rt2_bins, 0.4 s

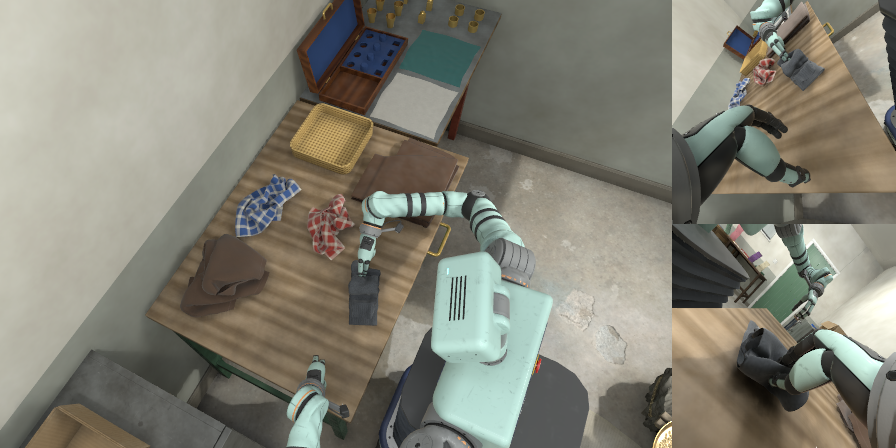R 430 -180 835, -4 40 -91, -9 91 41, 2, tips 12 28 105, 17 42 105, 7 44 105. L 390 161 892, 0 0 -100, -47 88 0, 58, tips 13 -4 105, 17 -75 106, 4 -75 105. Base. Camera 175 356 2148, 27 -43 -86, -89 -45 -5

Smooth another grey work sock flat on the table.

0 127 129 132 118 126 130 255 128 128 128 128 128 128 128 128 128 128 128 128 128 128 128 72 128 128 128 128 128 128 128 128 128 128 128 128
